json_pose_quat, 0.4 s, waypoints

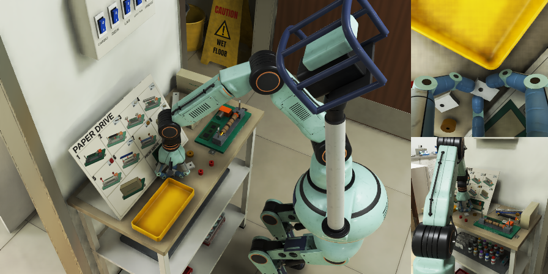R 460 192 0, 0 -1 -100, 98 -18 0, 22, tips 0 -16 129, 19 8 132, -19 8 133. Base. Camera -7 1120 1272, 24 -65 -72, -94 -34 0
{"arm": {"position": [0.460, 0.192, 0.000], "rotation": [0.003, 0.767, 0.641, -0.002], "gripper": 0.022, "thumb": [0.000, -0.016, 0.129], "index": [0.019, 0.008, 0.132], "middle": [-0.019, 0.008, 0.133]}, "base": [0.000, 0.000, 0.000]}

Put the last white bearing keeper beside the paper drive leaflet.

{"arm": {"position": [0.461, 0.191, 0.001], "rotation": [0.003, 0.768, 0.640, -0.001], "gripper": 0.028, "thumb": [0.000, -0.019, 0.129], "index": [0.022, 0.009, 0.132], "middle": [-0.022, 0.010, 0.133]}}
